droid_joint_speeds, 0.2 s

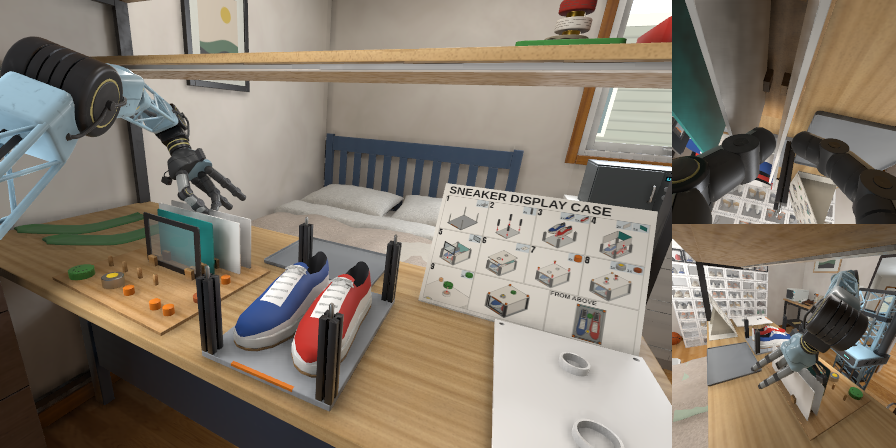R joints -27 46 27 61 -46 105 31, 707 371 149, 5 -61 -79, 94 29 -16, 13, tips 0 -19 176, 30 125 157, 0 17 178, -30 125 157. Torso joints 271. Base. Camera 240 -482 421, 73 61 -31, 65 -76 6

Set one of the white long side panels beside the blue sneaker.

[0.01, 0.00, 0.00, 0.03, 0.00, -0.03, 0.01, 0.92, 0.000, 0.000, 0.000, 0.000, 0.000, 0.000, 0.000, 0.000, 0.000, 0.000, 0.000, 0.000, 0.000, 0.000, 0.000, 0.00]
